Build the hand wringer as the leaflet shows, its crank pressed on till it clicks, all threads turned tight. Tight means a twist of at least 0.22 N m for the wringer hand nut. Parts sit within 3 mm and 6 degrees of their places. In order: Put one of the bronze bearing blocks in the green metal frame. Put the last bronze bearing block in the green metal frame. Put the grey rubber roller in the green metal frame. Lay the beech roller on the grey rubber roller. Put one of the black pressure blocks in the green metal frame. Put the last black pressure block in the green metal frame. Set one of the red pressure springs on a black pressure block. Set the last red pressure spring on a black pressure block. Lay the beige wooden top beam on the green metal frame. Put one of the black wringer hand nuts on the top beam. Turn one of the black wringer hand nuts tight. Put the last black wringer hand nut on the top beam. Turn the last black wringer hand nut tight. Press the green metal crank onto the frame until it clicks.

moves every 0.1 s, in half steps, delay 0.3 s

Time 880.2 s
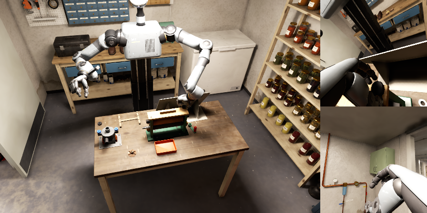C542 R391686477531557424450442436019t516522623i526570625m506544575r487540567e348701606 L543761541500600500581500441040t517481623i526425625m506425625r487460566e581670597

L498498501498410501500
L498498501498432501500
L498500501498444501500e505468521
L500500500498448501500
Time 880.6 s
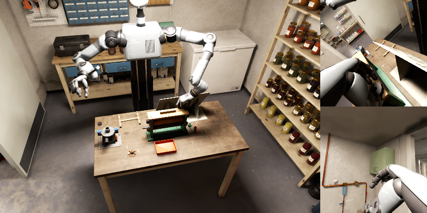C542 R391687477531557424450442436019t516522623i526570625m506544575r487540567e348701605 L543762541501600501599499517040t517481623i526425625m506425625r487460567e588664611

L500498500498462501500e499468503
L497500503
hold
L500502500500500500500
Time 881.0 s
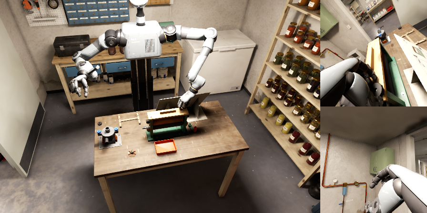C542 R390686478531557424450442436019t516522623i526570625m506544575r487540567e348700606 L544761540500600500580499559041t517482623i526425625m506425625r487460567e590657617

R502500499 L500500500i500501500m500501500
Lt500500501i499506499m500506499
L501500502500502500500t500500501i499506500
L500500500500504500500t499500500i500505500m500506500
